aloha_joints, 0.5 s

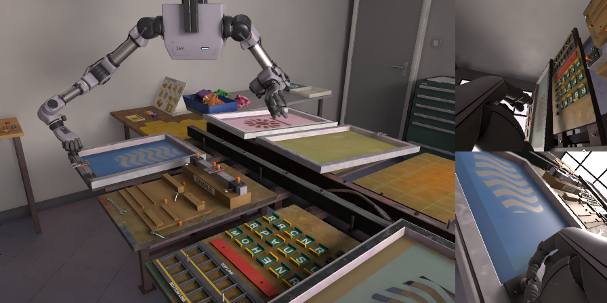R joints 0 50 62 91 -80 -105, 311 -560 38, -1 -1 -100, 27 96 -1, 0, tips 15 36 108, 22 56 110, 5 44 72, -11 40 63, -27 37 58. L joints -24 35 132 -10 -51 4, 427 413 282, 42 53 -74, -90 36 -26, 96, tips 15 12 123, 26 -105 124, 5 -106 125, -16 -106 122, -40 -102 103. Torso joints 707. Base. Camera 1821 337 668, -93 -9 -36, -10 100 0
[-0.417, 0.614, 2.306, -0.182, -0.897, 0.069, 1.00, 0.015, 0.012, 0.123, 0.026, -0.105, 0.124, 0.005, -0.106, 0.125, -0.016, -0.106, 0.122, -0.040, -0.102, 0.103, -0.004, 0.880, 1.084, 1.582, -1.395, -1.837, 0.00, 0.015, 0.036, 0.108, 0.022, 0.056, 0.110, 0.005, 0.044, 0.072, -0.011, 0.040, 0.063, -0.027, 0.037, 0.058, 0.707, 0.000, 0.000, 0.000]

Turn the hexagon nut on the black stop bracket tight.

[-0.417, 0.611, 2.307, -0.184, -0.898, 0.065, 1.00, 0.015, 0.012, 0.123, 0.026, -0.105, 0.124, 0.005, -0.106, 0.125, -0.016, -0.106, 0.122, -0.040, -0.102, 0.103, -0.505, 1.039, 1.511, 1.610, -0.508, -0.839, 0.00, 0.017, 0.043, 0.105, 0.021, 0.048, 0.105, 0.005, 0.044, 0.066, -0.011, 0.040, 0.059, -0.027, 0.037, 0.054, 0.707, 0.000, 0.000, 0.000]
